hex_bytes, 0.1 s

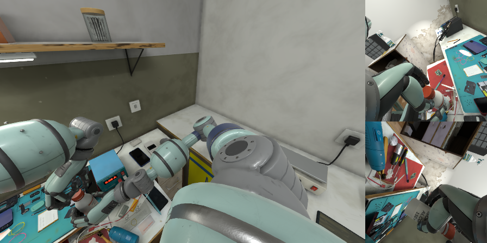R -330 488 189, -92 27 30, -26 17 -95, 41, tips 16 16 124, 21 73 125, 4 71 125, -12 68 121. L -336 410 193, 0 100 -1, 46 1 89, 41, tips 15 -19 124, 23 -75 126, 7 -75 125, -10 -40 64. Camera 653, 1 56 83, 100 -1 0

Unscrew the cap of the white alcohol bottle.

800800800800800800BA78008008008008008008008008008008008007F97F58018018049399437FE7EB802800800800800800800800800800
